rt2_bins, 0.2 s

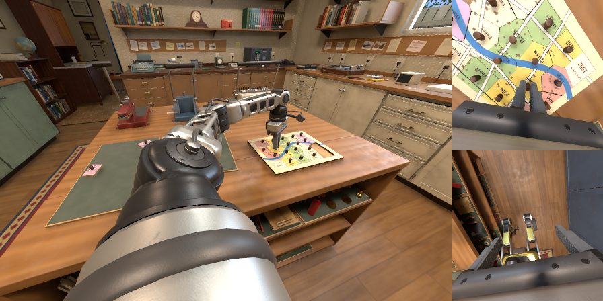R 306 -153 331, 0 0 -100, 0 -100 0, 110. L 453 555 35, 7 -12 -99, -82 -57 0, 10. Base. Head 72 35. Camera 67 84 404, 25 78 -57, 95 -31 0

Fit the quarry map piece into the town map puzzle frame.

0 128 128 128 128 128 128 0 128 128 127 128 128 128 199 128 128 128 128 128
